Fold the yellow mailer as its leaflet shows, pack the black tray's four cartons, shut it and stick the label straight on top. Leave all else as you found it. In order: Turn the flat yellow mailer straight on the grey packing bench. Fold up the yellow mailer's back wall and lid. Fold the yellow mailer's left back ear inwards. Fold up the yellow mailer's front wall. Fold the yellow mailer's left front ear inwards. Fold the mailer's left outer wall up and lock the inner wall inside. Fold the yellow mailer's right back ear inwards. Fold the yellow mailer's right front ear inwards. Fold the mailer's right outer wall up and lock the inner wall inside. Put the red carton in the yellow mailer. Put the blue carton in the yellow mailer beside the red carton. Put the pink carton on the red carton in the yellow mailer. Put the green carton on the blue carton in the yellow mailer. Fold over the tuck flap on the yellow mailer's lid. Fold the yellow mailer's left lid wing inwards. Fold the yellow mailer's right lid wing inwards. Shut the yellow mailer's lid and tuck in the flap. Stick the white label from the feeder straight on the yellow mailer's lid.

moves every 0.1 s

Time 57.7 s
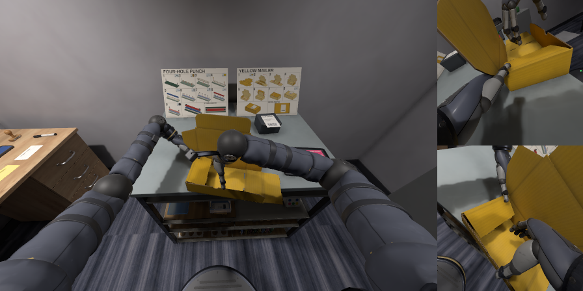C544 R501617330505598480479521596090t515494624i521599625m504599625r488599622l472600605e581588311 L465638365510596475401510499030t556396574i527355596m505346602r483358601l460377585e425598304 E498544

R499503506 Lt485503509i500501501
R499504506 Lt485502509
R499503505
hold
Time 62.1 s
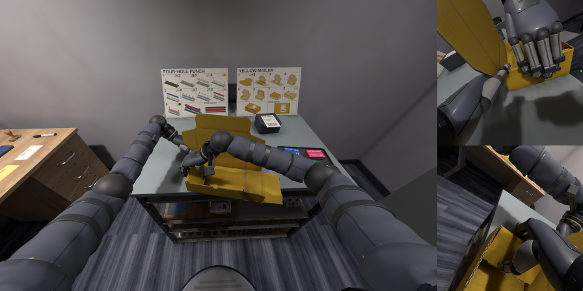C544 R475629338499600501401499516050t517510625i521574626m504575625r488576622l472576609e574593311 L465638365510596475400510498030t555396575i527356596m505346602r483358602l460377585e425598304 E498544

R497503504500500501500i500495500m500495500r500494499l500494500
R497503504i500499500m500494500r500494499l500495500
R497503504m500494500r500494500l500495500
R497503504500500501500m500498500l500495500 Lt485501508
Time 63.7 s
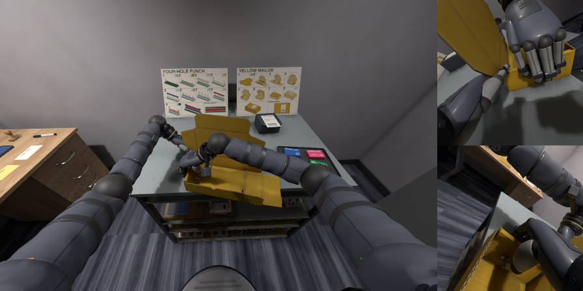C544 R471630338495600501401495516028t516518624i521561625m504562625r488566621l473560609e571594310 L465637365511596475401511499030t554396575i527356596m505346602r482358602l460377585e425598304 E498544

R498502503t500510499i500495499m500497500l500498500 L498505502503500494500t486501507
R498502503t500511498i500494498m500497499l500497500 L499502503503500489500t486500506
Rt501512498i500492498m500496499l500499500 L498502503503501488500t489501505
R499501501t501512498i499492498m500496499l500498500 L498502503503500489500t491500503
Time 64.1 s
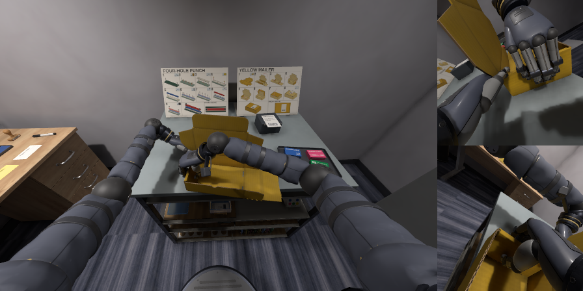C544 R471631338495600501401495515020t515524624i521559625m504560625r488566621l472560610e571594309 L467637364527594478404528501031t548398581i524357597m505346602r482358602l460377585e425600301 E498544

Rt502511498m500495499l500497499 L499502502502500493500t493499501
Rt502513498i499492498m501495499 Lt495499500i503500499
R501501500t503514497i500491497m501494498l501496499 Lt496498499i504500499
R500501500t503516496i500490497m501494498r500499500 Lt497498499
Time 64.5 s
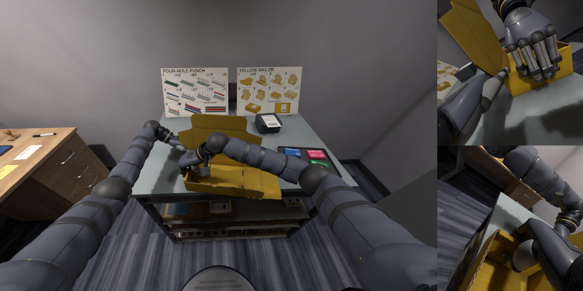C544 R470631338495600501401495515019t515524624i521558625m504558625r488566621l472559609e571594310 L467637365530593480405531501031t549397580i525358597m505346602r482358602l460377585e425600301 E498544

R500501500500501500500t503518496i500489497m500493498 Lt498498498i504500500
Rt503519495 Lt499499498
Rt503521495i499489496r500499500 Lt498498498i504501501
Lt501499498i504500501
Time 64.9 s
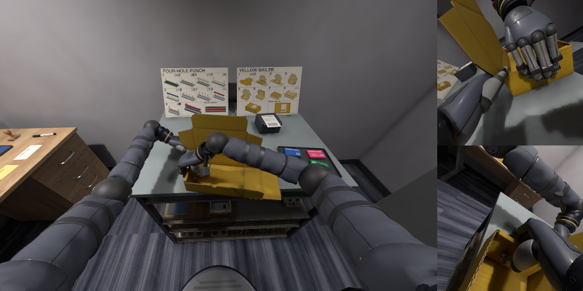C544 R470631338495600501401495515018t515524624i521557625m504558626r488565621l473559609e571594310 L467637365530593480405531501030t550396578i527357597m505346602r482358602l460377585e425600301 E498544

Rt504523494i499488495m500493497r500499500
Rt504524493i499487495r500499500 Lt502499498i503499499
Lt502499497i502499499r500497496
Rt504525492i498486494m501492496r500498500l500497499 Lt502499497i502500500
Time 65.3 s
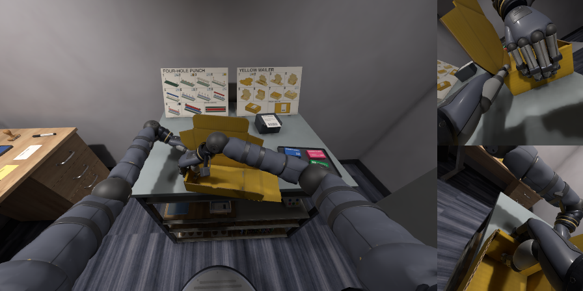C544 R470631338495600501401495515016t516525624i522556625m504557625r488564621l473558609e571594310 L466637365530593480405531501030t553396575i528355596m505346602r483358602l460377585e425600301 E498544

Lt502499498i502499498
Rt504527491i499485494r500498500 Lt502500500i501500500
Li501501501
Rt504529490i499484493m500491496r500498500 Lt501501501i500501501
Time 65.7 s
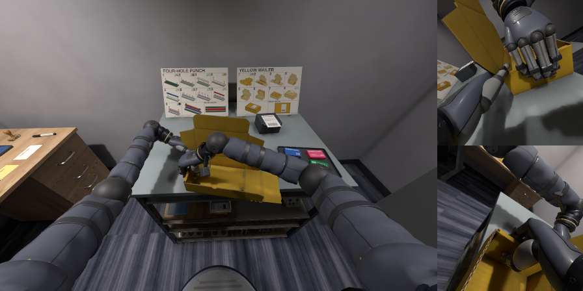C544 R470631338495600501401495515016t517526624i522556625m504557625r488562621l473558609e571594310 L466637365530593480405531501030t555396574i528356596m505346602r483358602l460377585e425600301 E498544

Lt501500500i500500499
Rt504530489i498482492r500498499
Rt504531488r500497499 Lt499500500i500500499
Rt504532487m501490495 Li500501500
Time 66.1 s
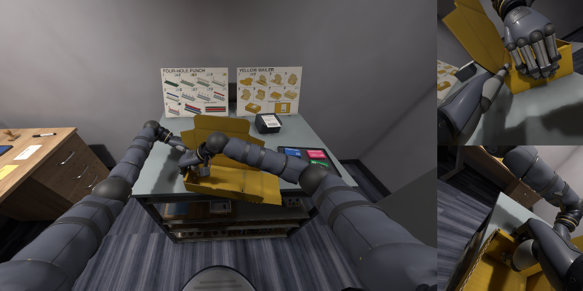C544 R470631338495600501401495516015t517526624i522556625m504557625r488559620l473557609e571594310 L466637365530593480405531501030t556396574i528356596m505346602r483358602l460377585e425600301 E498544

Rt504533487i498481491 Li500501501
Rt504534486i497478490m501487494r500499500l500498500 Li500501501
R500501500t503533487i496477490m501487495r500499500l500498500 Lt499500500
Rt503531486i495478490m501488495l500499500 Li499501501
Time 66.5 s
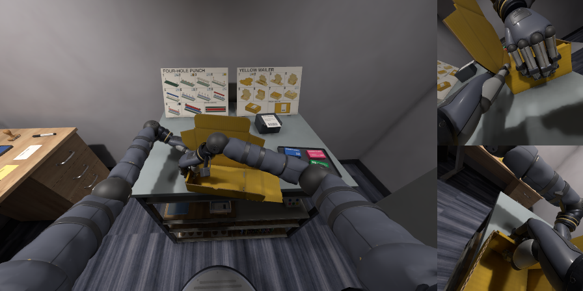C544 R470631338495600501401495516003t517533623i523551624m504552624r488557620l473555609e571594309 L466637365531593480405531501029t555396574i527357597m505346602r483358602l460377585e425600301 E498544

Rt504532485i496478490m501488495r500499500l500499500
R500500500500500499500t505534484i497478489r500499500
R499500500499500495500t505535483i498478488r500498500 Lt501500500
R498501500498500491500m497488494l500499500 Li501500501
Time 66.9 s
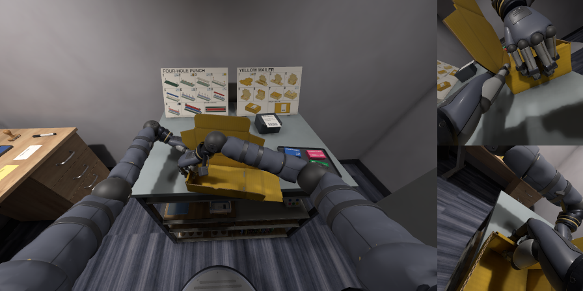C544 R470631338499600500401499516003t517532623i521550625m508551624r488556620l473554609e569593310 L466637365531593480405531501029t555396574i526358597m505346602r483358602l460377585e424600301 E498544

R497501500498500489500
R497500501499500489500 Lt500500501i501501502
R498500501499500492500t506537482i498480489r500498500l500499500 Li501500500
Li501499499
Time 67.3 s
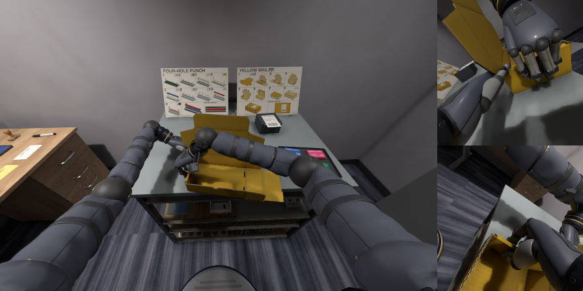C544 R470631338512599498402513515003t517531624i521549624m507550624r488554620l473553609e563589313 L466637365531593480405532501029t556396574i527357598m505346602r483358602l460377585e425600301 E498544

Lt501500500
Lt501501500
Rr500498500l500499500 Lt502501500
Lt500500501
hold
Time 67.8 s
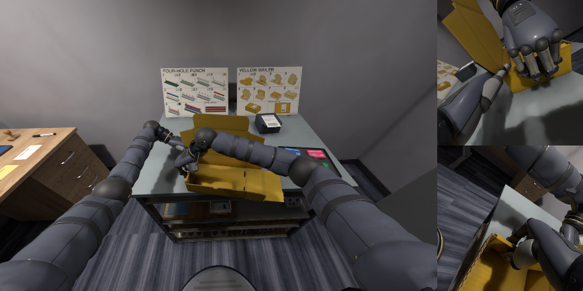C544 R470631338512599498402512516003t517531624i522549624m507550624r488552620l473552609e563589313 L466637365531593480405532501030t557397574i527356596m505346602r483358602l460377585e425600301 E498544

Lt500500501
Rt506538481i497480490r500498500l500499500 Lt497499501
Lt496499501
R500499499 Lt499500500i500501501
R501498498r500497499 Lt498499500
